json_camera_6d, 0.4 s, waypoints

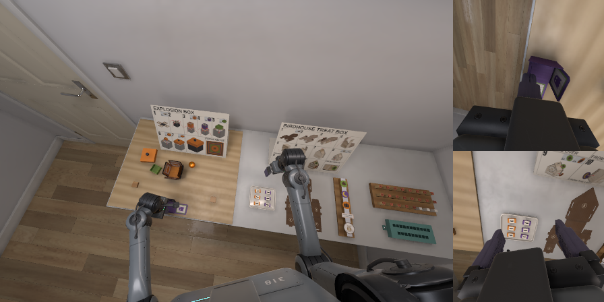R 247 101 805, 0 36 93, 98 -19 7, 94. L -319 314 857, -2 49 87, 14 -86 48, 0. Base. Camera 989, 0 -36 -93
{"right": {"position": [0.247, 0.101, 0.805], "rotation": [-0.202, -0.913, 0.354, 0.979, -0.189, 0.072], "gripper": 0.094}, "left": {"position": [-0.319, 0.314, 0.857], "rotation": [-0.990, -0.131, 0.049, 0.138, -0.864, 0.484], "gripper": 0.000}, "base": [0.000, 0.000, 0.000]}

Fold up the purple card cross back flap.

{"right": {"position": [0.247, 0.101, 0.806], "rotation": [-0.202, -0.913, 0.355, 0.979, -0.189, 0.073], "gripper": 0.094}, "left": {"position": [-0.315, 0.291, 0.877], "rotation": [-0.989, -0.137, 0.054, 0.131, -0.651, 0.748], "gripper": 0.000}, "base": [0.000, 0.000, -0.001]}
